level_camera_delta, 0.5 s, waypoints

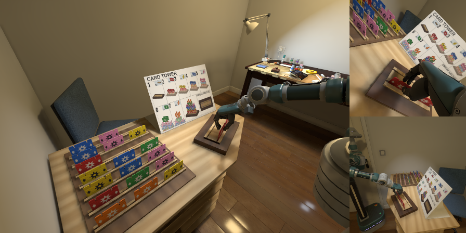R 231 454 586, -3 100 1, -85 -3 53, 11, tips 14 33 124, 23 59 126, 6 59 125, -10 42 57, -22 41 52. Base. Camera 544, 1 56 83, 100 -2 0

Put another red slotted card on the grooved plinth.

R469470477500500500506t500497500i500505500m500504500r500498507l500499506 B500500500
